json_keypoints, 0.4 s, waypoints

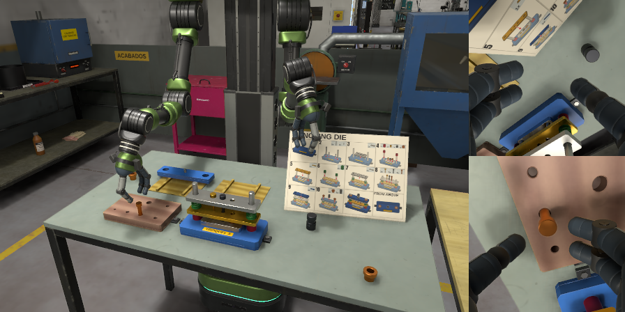R 678 -164 987, -8 2 -100, -97 21 9, 37, tips 0 -27 145, 12 26 147, -12 27 146. L 462 339 1123, 0 0 -100, 77 64 0, 41, tips 0 29 145, 12 -28 146, -12 -29 147. Base. Camera 1504 453 1540, -87 -29 -40, -31 95 -2
{"right": {"points": [688.0, -166.3, 1106.2, 705.6, -169.8, 984.2, 650.5, -157.6, 989.1], "thumb": [0.0, -27.2, 145.0], "index": [11.5, 26.4, 146.5], "middle": [-11.5, 26.7, 146.3]}, "left": {"points": [461.9, 339.2, 1242.9, 484.9, 358.9, 1122.9, 438.4, 319.8, 1123.0], "thumb": [0.0, 29.3, 145.4], "index": [11.5, -28.2, 146.4], "middle": [-11.5, -28.9, 146.8]}, "base": [0.0, 0.0, 0.000]}

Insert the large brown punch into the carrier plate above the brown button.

{"right": {"points": [688.6, -164.2, 1083.8, 699.2, -166.4, 962.4, 657.7, -156.9, 966.1], "thumb": [0.0, -20.2, 145.0], "index": [11.5, 17.7, 146.5], "middle": [-11.5, 19.8, 146.3]}, "left": {"points": [462.0, 339.2, 1242.8, 484.9, 358.8, 1122.8, 438.5, 319.7, 1122.9], "thumb": [0.0, 29.4, 145.4], "index": [11.5, -27.8, 146.3], "middle": [-11.5, -29.0, 146.7]}, "base": [0.2, -0.1, 0.000]}
